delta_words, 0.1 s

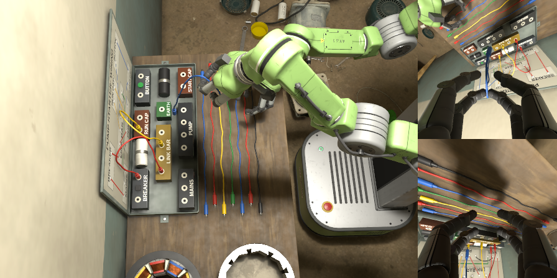R 92 1189 532, -42 87 -26, 52 0 -85, 35, tips 18 -26 147, 18 25 147, -18 26 147, -18 -25 147. L -10 886 442, -45 86 24, -48 0 -88, 22, tips 18 19 147, 18 -19 147, -18 -8 144, -18 8 144. Base. Camera 1274, -2 94 33, 100 2 0

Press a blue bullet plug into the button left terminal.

R right 0 open 1t500500500i500500500m500500500r500500500 L right 17 down 8 near 8 tipaway 0t500500500i500500500m500509496r500491496
